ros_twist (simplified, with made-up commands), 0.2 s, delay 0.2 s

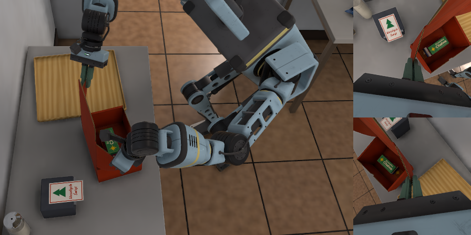R 693 -69 190, 37 37 -85, 69 -72 -1, 6. L 732 244 193, 23 -33 -92, -83 -56 -1, 2. Base. Camera 958 743 1221, -37 -44 -82, -85 51 11

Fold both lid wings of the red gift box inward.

right_twist: {linear: {x: -0.033, y: 0.045, z: 0.002}, angular: {x: -0.02, y: 0.01, z: -0.70}}
right_gripper: {position: 0.005}
left_twist: {linear: {x: -0.032, y: -0.031, z: -0.002}, angular: {x: 0.01, y: -0.01, z: 0.68}}
left_gripper: {position: 0.000}
cmd_vel: {linear: {x: 0.000, y: 0.000}, angular: {z: 0.00}}
